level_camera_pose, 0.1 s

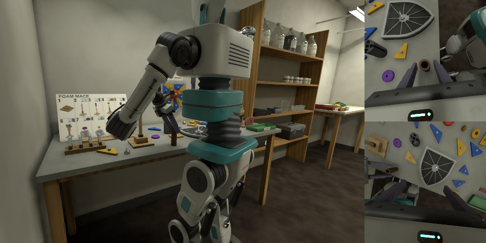R 116 23 1098, 0 100 0, 69 0 72, 128. L -39 246 923, 40 86 33, 64 0 -77, 56. Base. Camera 1100, 1 21 98, 100 -3 0
R529506525500600500569500572128 L490562481540586533564500423056 B500500500

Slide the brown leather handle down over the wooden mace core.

L490562481540586533564500423025
